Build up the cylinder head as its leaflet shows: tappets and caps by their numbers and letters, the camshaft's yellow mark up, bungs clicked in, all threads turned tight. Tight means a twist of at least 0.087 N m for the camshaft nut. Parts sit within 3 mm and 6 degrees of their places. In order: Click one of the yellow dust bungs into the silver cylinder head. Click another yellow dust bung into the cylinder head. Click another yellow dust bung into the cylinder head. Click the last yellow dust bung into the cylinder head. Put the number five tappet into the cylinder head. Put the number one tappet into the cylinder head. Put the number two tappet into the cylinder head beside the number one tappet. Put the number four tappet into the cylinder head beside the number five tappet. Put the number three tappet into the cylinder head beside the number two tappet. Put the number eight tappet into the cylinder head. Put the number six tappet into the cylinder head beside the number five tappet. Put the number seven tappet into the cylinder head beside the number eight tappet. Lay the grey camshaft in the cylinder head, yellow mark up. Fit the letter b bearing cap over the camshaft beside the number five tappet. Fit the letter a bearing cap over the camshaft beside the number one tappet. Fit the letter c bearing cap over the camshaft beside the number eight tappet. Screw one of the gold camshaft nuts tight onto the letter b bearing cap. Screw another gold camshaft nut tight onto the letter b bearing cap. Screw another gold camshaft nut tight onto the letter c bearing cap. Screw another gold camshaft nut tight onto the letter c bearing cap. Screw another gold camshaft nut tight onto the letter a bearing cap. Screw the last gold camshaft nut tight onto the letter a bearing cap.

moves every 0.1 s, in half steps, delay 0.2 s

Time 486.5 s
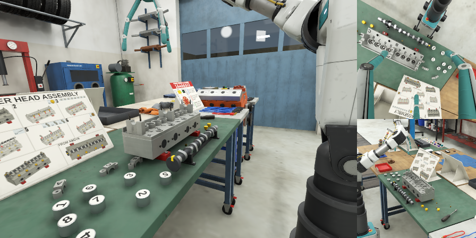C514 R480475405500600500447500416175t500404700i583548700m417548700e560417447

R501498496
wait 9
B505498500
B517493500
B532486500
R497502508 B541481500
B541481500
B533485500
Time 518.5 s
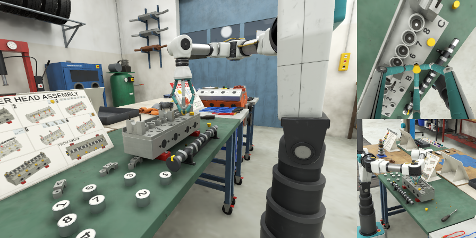C514 R505539453500600500587500450017t500485697i514508698m489507698e580466500

hold
hold
hold
R501504496
R499512494
R499518494t500521492i473481487m526485488
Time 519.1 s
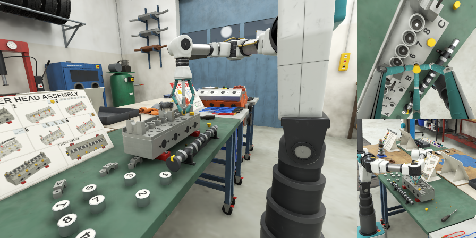C514 R505539453500600500587500451017t500485697i514508698m489507698e580466500

R501520496
R499520497
R501520496
R499520497
R501522496t500523491i471480485m527484487
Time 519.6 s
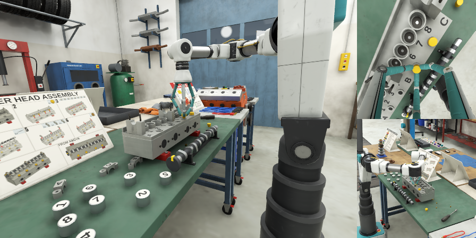C514 R505544453500600500587499451017t500485697i514508698m489507698e580468500

R499522497
R499522497
R501514498
R502502497
R502496497i470481485m525482487
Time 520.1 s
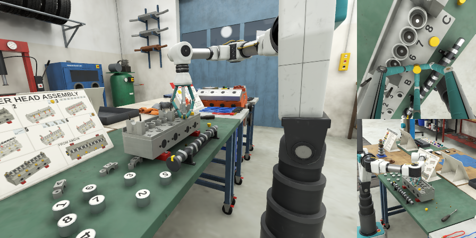C514 R505546453500600500587500451017t500485697i515508698m490508698e579469500

R502492497
R502492497
hold
hold
Rt500512496i484490494m513491495
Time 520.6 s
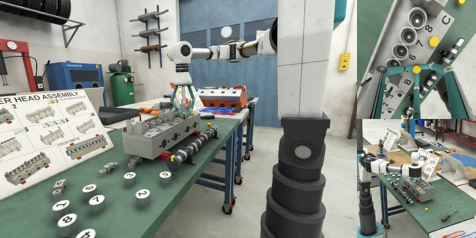C514 R505546453501600500587499451017t500485697i515508698m490507698e580469500

Rt500501500i500500501m501500500
Rt500499500i501500500m499500500
Rt500499500i501501500m499501500
Rt500499499i501501499m499501499
Rt500498499i502501499m498501499
Rt500498500m498501500
Rm498501500
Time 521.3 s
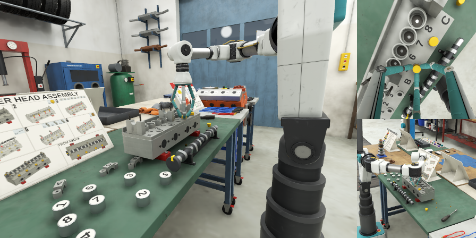C514 R505545453500600500587500451022t500482697i517509698m487508698e580469500

R499486497t500498501i502501501m495503501
R499466497t500497501i502502501m494503501
R510444511t500497501i502502501
R528430537t500497501m497501501
R552432570500502500500t500498501i501501501
R571446596e617488512
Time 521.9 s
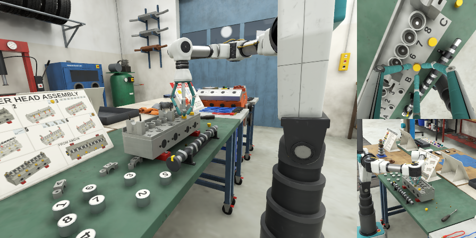C514 R505541453500600500587500451033t500478698i520511699m481512699e580467500

R581466613500504500500e632494507
R587480619
R587488619
R587496619503502499500
R584510617503504499500
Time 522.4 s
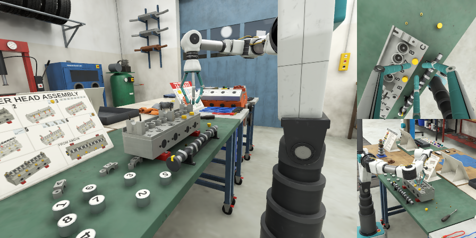C514 R519531473500600499586500450036t500476699i521512700m479512699e603465502

R582526616
R578550608501504498500
R569576595
R554600574
R536614547502502501500
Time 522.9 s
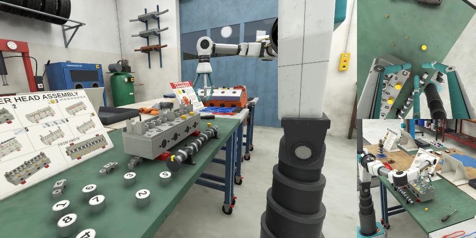C514 R537534499500600500585500448036t500476699i521512700m479512699e626469499

R521608526
R511586509
R503554502
R501526498
hold
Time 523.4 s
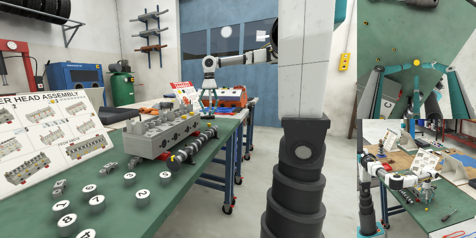C514 R545556510500600500585500447036t500476699i521512700m479512699e633473496

hold
R501498496
hold
hold
hold
hold
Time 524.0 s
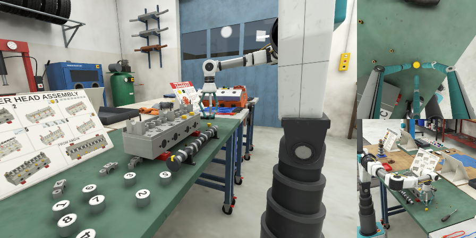C514 R545560510500600500585500447036t500476699i521512700m479512699e633474496

hold
R501518498
R502540497501502498500
R502556497e488506504
R501554496e488504504
R499538497
hold
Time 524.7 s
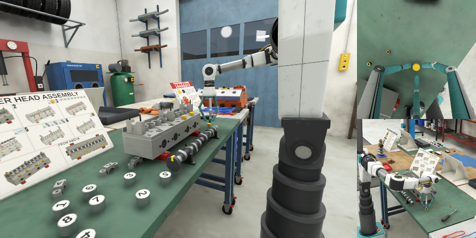C514 R546567510501600500584500446036t500476699i521512700m479512699e632475497

hold
hold
R502496497
Rt500502500i497498500m502498500
R501498498t500508500i492496500m507496500
R499500497t500502500i497498499m503498499
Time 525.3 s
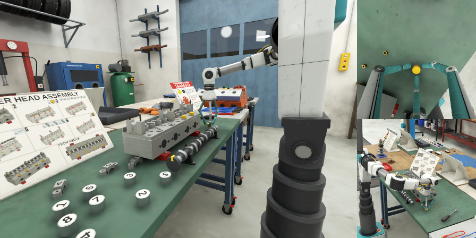C514 R546571510500600500584500446036t500476699i521512700m479512699e631475497

Rt500511497i486492495m514492495
Rt500503500i497498500m503498500
Rt500499501i502501502m497502502
Rt500507498i490494497m509495497
Rt500518493i476486489m523487490
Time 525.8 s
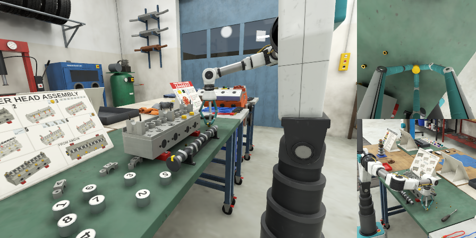C514 R546571510500600500584500446019t500483699i513508698m487508698e631475497

R501494498t500521492i475485488m525485489
R502474497t500519494i477487490m523487491
R501448496i477486490m523486490
R493410488i476485489m523485490
R486384477500498500500t500519494m524484489
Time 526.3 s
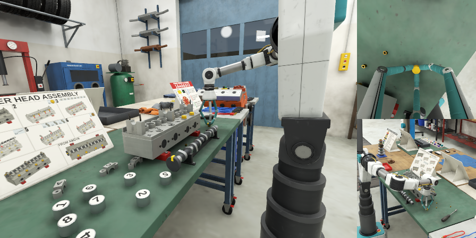C514 R546570510500600500584500446017t500485698i512508699m488508698e631475497

R472370455t500519493i475484488m525484488
R458374432t500520492
R442388410t500523491i472482486m529483486e449478517
R433404394499498497500t500525490i469481484m532481484e432474520
R427422385e410472520
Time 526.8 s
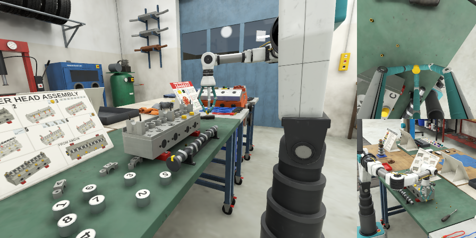C514 R542548504500600501584501446017t500485698i512508699m487508698e630472497

R422436378499496497500m531480484e401476519
R418448373i469480484e392476515
R418456370500496500500e386474509
R416464369
R417470367
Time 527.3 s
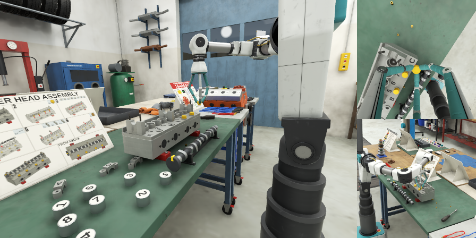C514 R526532480501600501585500448016t500485698i512508698m488508698e610466502

R416478366499498502500
R416484366
R416496366499498502500e364484466
R418510370500498500500
R426536383
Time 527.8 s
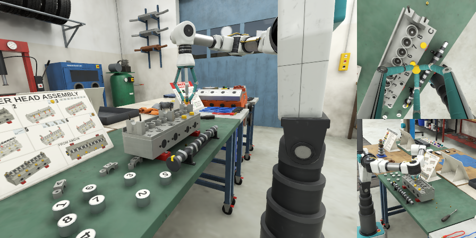C514 R507526453501600501586500449016t500485698i512508698m488508698e580461500

R439558400500498500500
R462568434
R480560465
R496538488
hold
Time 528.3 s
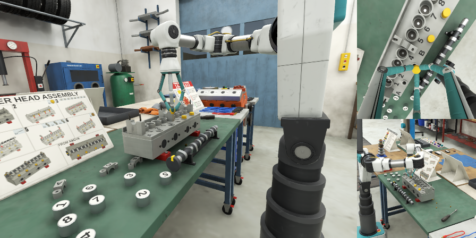C514 R492534429502600501587499451016t500485698i512508698m488508698e554462490

R501502498499500502500
hold
hold
hold
hold
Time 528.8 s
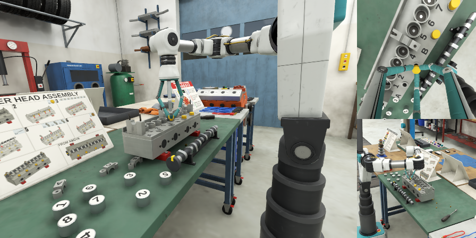C514 R491539428501600501587500451016t500485698i512508698m488508698e553465490

hold
R501506496
R501514496
R501520496
R499520497
R499520497
R499520497
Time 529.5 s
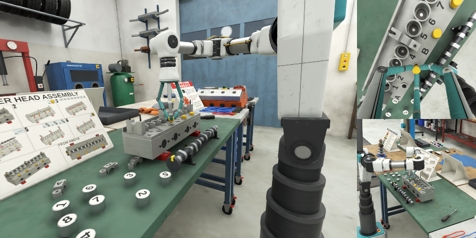C514 R491542428501600501587500451016t500485698i512508698m488508698e553466490

R501520496
R501522496
R499524497t500523492m531479484
R499522497
R499514497
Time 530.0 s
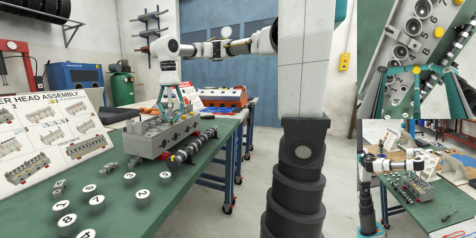C514 R491545428500600501587500451016t500485698i512508698m488508698e553468490

R499502497t500525490i468481484m531481485
R499498497
R499494497
R501492496
hold
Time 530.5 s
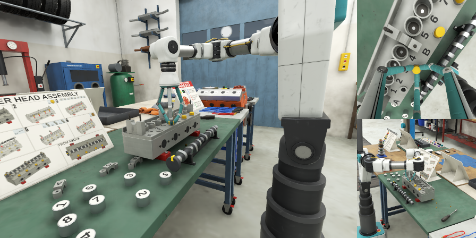C514 R491546428501600501587500451016t500485698i512508698m488508698e553468490

hold
Rt500519493i476485489m524485489
Rt500506498i491495497m508495497
Rt500499500i501500500m499500500
Rt500499500i501501500m499501500
Rt500499500i501501500m499501500
